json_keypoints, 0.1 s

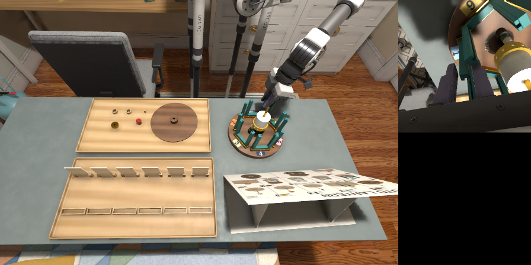R 532 53 917, -1 -21 -98, 100 -9 1, 22. Base. Camera 984 -285 1509, -50 9 -86, 14 99 2
{"arm": {"points": [533.6, 77.6, 1034.6, 510.9, 54.8, 917.1, 553.1, 51.0, 917.3]}, "base": [0.0, 0.0, 0.000]}

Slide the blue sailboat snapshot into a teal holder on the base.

{"arm": {"points": [533.6, 77.5, 1036.2, 510.9, 54.9, 918.6, 553.2, 50.9, 918.8]}, "base": [0.1, 0.0, -0.001]}
